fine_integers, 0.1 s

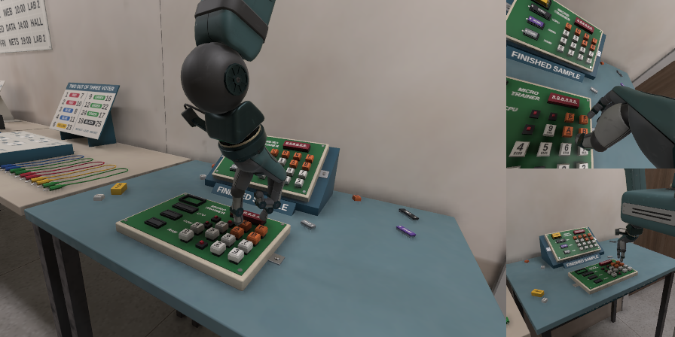R 395 -52 72, -4 17 -99, 91 -41 -10, 22, tips 15 21 125, 15 72 125, 6 43 74. Base. Camera 63 -249 272, 82 50 -29, 53 -85 5
39534,-5164,7194,-25120,-16035,-867,2170,1539,2100,12456,1505,7218,12528,645,4320,7397,0,0,0

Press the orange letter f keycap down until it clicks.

39537,-5166,7185,-25108,-16106,-834,2136,1527,2133,12453,1491,7195,12522,642,4331,7420,7,0,3
